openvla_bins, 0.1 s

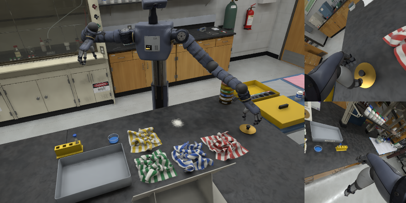R -431 -284 1356, 5 85 52, -48 48 -73, 96, tips 15 -12 123, 21 106 124, 4 106 125, -13 107 122, -28 104 102. L 640 129 1293, 5 85 53, -61 -39 69, 52, tips 15 -13 124, 21 -80 125, 4 -80 125, -13 -81 121, -28 -83 109. Base. Camera 899, -5 -85 -52

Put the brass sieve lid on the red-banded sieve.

128 128 128 128 128 128 255 128 128 128 128 128 128 128 128 128 128 128 128 128 128 128 128 129 129 128 128 128 138 128 128 128 128 128 128 128 128 128 128 128 128 128 128 128 128 128 128
